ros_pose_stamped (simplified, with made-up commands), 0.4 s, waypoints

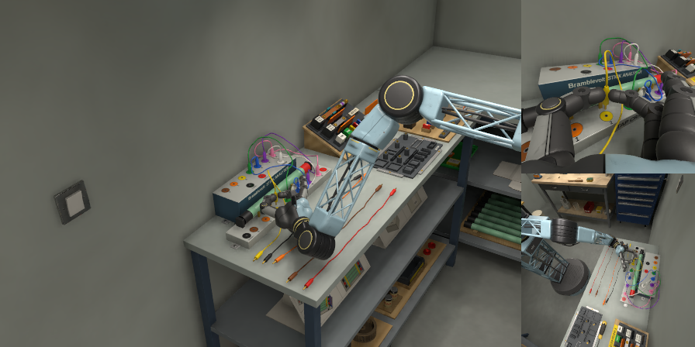R 920 48 88, 80 -61 0, -61 -80 0, 3, tips 0 -17 160, 30 97 176, 0 10 160, -30 103 174. Base. Camera 141 1331 1099, 46 -71 -52, -86 -51 -7
pose: {position: {x: 0.9196, y: 0.0483, z: 0.0882}, orientation: {x: 0.671, y: -0.227, z: 0.669, w: 0.224}}
gripper: {position: 0.0034}
thumb: {thumb_x: 0.0000, thumb_y: -0.0166, thumb_z: 0.1597}
index: {index_x: 0.0303, index_y: 0.0967, index_z: 0.1760}
middle: {middle_x: 0.0000, middle_y: 0.0101, middle_z: 0.1602}
ring: {ring_x: -0.0303, ring_y: 0.1025, ring_z: 0.1737}
base: {forward: 0.0000, left: 0.0000, turn_left: 0.000}

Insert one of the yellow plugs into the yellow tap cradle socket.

pose: {position: {x: 0.9198, y: 0.0484, z: 0.0830}, orientation: {x: 0.672, y: -0.226, z: 0.669, w: 0.224}}
gripper: {position: 0.0000}
thumb: {thumb_x: 0.0000, thumb_y: 0.0027, thumb_z: 0.1456}
index: {index_x: 0.0303, index_y: 0.0965, index_z: 0.1761}
middle: {middle_x: 0.0000, middle_y: -0.0181, middle_z: 0.1395}
ring: {ring_x: -0.0303, ring_y: 0.1074, ring_z: 0.1704}
base: {forward: -0.0001, left: 0.0000, turn_left: 0.000}
